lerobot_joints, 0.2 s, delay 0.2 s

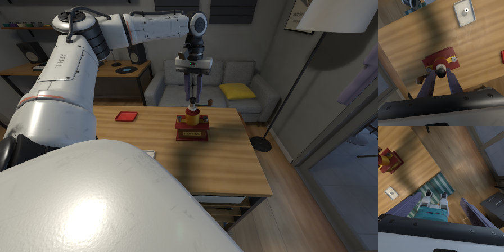R joints 153 10 -116 76 -28 99 -125, 370 -40 435, 0 0 -100, 0 -100 0, 128. L joints -50 122 54 84 110 -92 -130, 481 415 223, 0 0 -100, -51 86 0, 35. Torso joints 392. Base. Head 47 42. Camera 127 61 508, 51 54 -67, 73 -68 0
{"right_j1.pos": 153.5, "right_j2.pos": 9.7, "right_j3.pos": -116.4, "right_j4.pos": 75.6, "right_j5.pos": -28.2, "right_j6.pos": 99.1, "right_j7.pos": -124.6, "right_grip.pos": 100, "left_j1.pos": -49.5, "left_j2.pos": 121.9, "left_j3.pos": 54.2, "left_j4.pos": 83.7, "left_j5.pos": 109.8, "left_j6.pos": -92.4, "left_j7.pos": -129.6, "left_grip.pos": 27, "t1.pos": 392.0, "forward.pos": 0.0, "left.pos": 0.0, "turn_left.pos": 0.0, "pan.pos": 47.0, "tilt.pos": 42.0}

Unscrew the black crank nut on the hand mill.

{"right_j1.pos": 153.5, "right_j2.pos": 9.8, "right_j3.pos": -116.4, "right_j4.pos": 75.6, "right_j5.pos": -28.2, "right_j6.pos": 99.1, "right_j7.pos": -124.6, "right_grip.pos": 100, "left_j1.pos": -50.2, "left_j2.pos": 121.6, "left_j3.pos": 55.2, "left_j4.pos": 83.8, "left_j5.pos": 109.2, "left_j6.pos": -92.8, "left_j7.pos": -153.3, "left_grip.pos": 0, "t1.pos": 392.0, "forward.pos": 0.0, "left.pos": 0.0, "turn_left.pos": 0.0, "pan.pos": 47.0, "tilt.pos": 42.0}
